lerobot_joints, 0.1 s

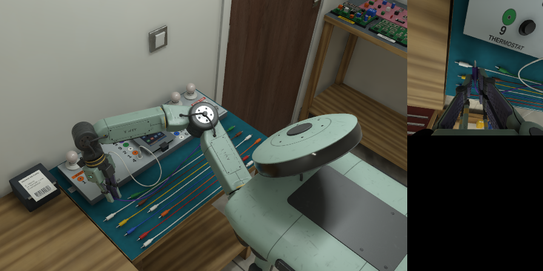R joints 20 116 -90 88 -51 101 52, 641 222 943, -27 -8 -96, 29 -96 0, 12. Torso joints 584. Base. Camera -166 676 2112, 48 -52 -70, -70 -71 5
{"j1.pos": 20.3, "j2.pos": 115.8, "j3.pos": -90.2, "j4.pos": 87.9, "j5.pos": -51.1, "j6.pos": 100.9, "j7.pos": 52.5, "grip.pos": 10, "t1.pos": 583.8, "forward.pos": 0.0, "left.pos": 0.0, "turn_left.pos": 0.0}

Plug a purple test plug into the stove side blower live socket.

{"j1.pos": 18.6, "j2.pos": 115.1, "j3.pos": -92.4, "j4.pos": 85.2, "j5.pos": -48.1, "j6.pos": 99.1, "j7.pos": 61.7, "grip.pos": 8, "t1.pos": 583.8, "forward.pos": -0.1, "left.pos": 0.0, "turn_left.pos": 0.0}
